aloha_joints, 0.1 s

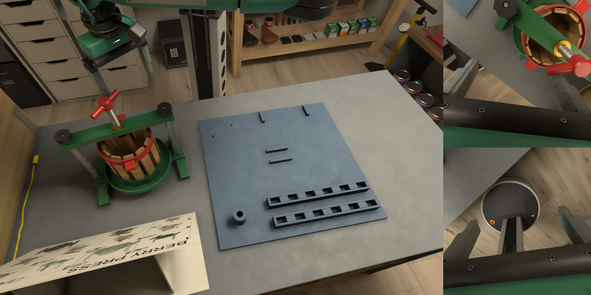R joints 94 42 -82 132 -80 96 -90, 402 -137 331, 0 0 -100, 0 -100 0, 110. L joints 93 29 -89 103 93 -92 -42, 552 74 296, 0 0 -100, 89 -45 -1, 104. Torso joints 763. Base. Camera 922 426 684, -53 -18 -83, -30 95 -2
[1.624, 0.504, -1.547, 1.803, 1.626, -1.611, -0.733, 0.94, 1.646, 0.734, -1.428, 2.298, -1.402, 1.678, -1.564, 1.00, 0.763, 0.000, 0.000, 0.000]

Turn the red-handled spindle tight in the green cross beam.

[1.637, 0.570, -1.553, 1.824, 1.641, -1.610, -0.725, 0.94, 1.653, 0.733, -1.421, 2.294, -1.390, 1.683, -1.566, 1.00, 0.757, 0.000, 0.000, 0.000]
